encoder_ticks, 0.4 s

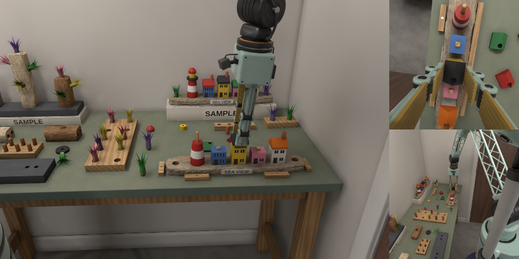R joints 13 41 108 4 35 -150, 732 -149 121, -6 6 -100, 72 69 0, 43. Torso joints 144. Base. Camera 55 -567 544, 67 58 -46, 66 -76 -1
2197,2511,3276,2096,2451,339,43,144,0,0,2048

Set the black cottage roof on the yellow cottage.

2197,2508,3275,2097,2455,344,34,144,0,0,2048
